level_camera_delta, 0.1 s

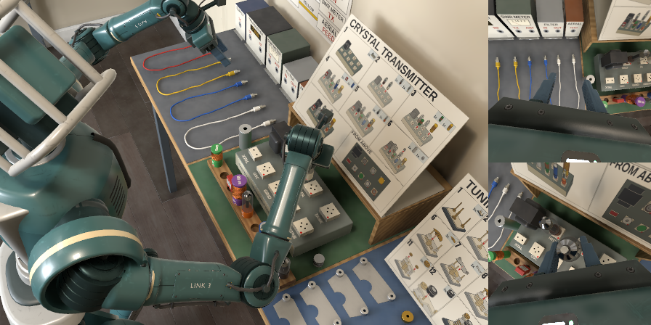R 163 910 784, 18 85 50, 94 0 -35, 38. L -54 816 1075, 53 85 10, 17 1 -99, 50. Base. Camera 1080, 0 76 65, 100 0 0

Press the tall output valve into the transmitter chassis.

R519514493500504499492 L500500500 B500500500
